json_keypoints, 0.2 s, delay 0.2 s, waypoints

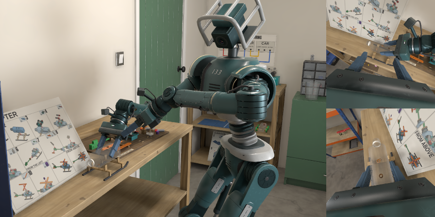R 573 80 935, 46 53 -71, 75 -66 0, 51. L 493 156 1044, 67 -39 -63, -49 -87 1, 74. Base. Camera 693 1364 1423, -25 -94 -24, -97 26 2
{"right": {"points": [517.9, 15.8, 1020.1, 546.3, 102.9, 934.8, 599.8, 56.4, 934.7]}, "left": {"points": [412.1, 202.6, 1120.0, 469.2, 115.0, 1044.5, 515.8, 197.1, 1043.4]}, "base": [0.0, 0.0, 0.000]}

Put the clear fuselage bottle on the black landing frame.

{"right": {"points": [517.7, 15.9, 1009.0, 547.0, 102.3, 923.8, 599.1, 57.0, 923.7]}, "left": {"points": [412.1, 202.6, 1119.8, 469.2, 114.9, 1044.3, 515.7, 197.1, 1043.3]}}
